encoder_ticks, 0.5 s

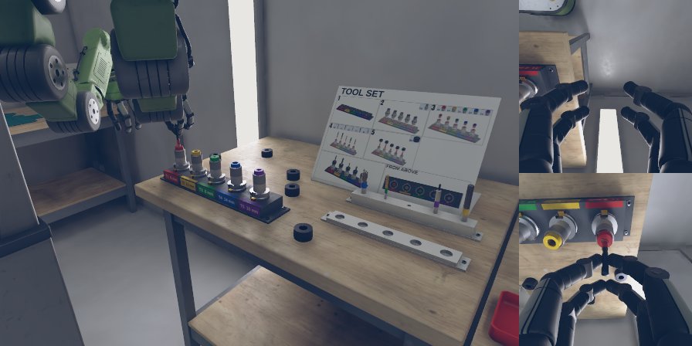R joints -58 34 17 63 117 135 93, 433 264 166, 26 0 -97, 0 100 0, 3, tips 18 -10 146, 18 9 146, -18 6 146, -18 -6 146. L joints 47 -21 63 82 113 163 -27, 359 457 160, 14 0 -99, 0 100 0, 42, tips 18 29 146, 18 -29 146, -18 -29 147, -18 29 147. Torso joints 742. Base. Camera -162 -595 425, 68 63 -38, 66 -75 -4
1387,2439,2247,2766,3375,3581,3108,3,18,-10,146,18,9,146,-18,6,146,-18,-6,146,2578,1812,2764,2976,3330,3908,1738,42,18,29,146,18,-29,146,-18,-29,147,-18,29,147,742,0,0,2048

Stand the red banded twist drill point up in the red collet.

1388,2437,2250,2767,3372,3586,3104,11,18,-15,146,18,14,147,-18,12,146,-18,-12,146,2578,1811,2765,2976,3330,3908,1738,42,18,29,146,18,-29,146,-18,-29,147,-18,29,147,742,0,0,2048
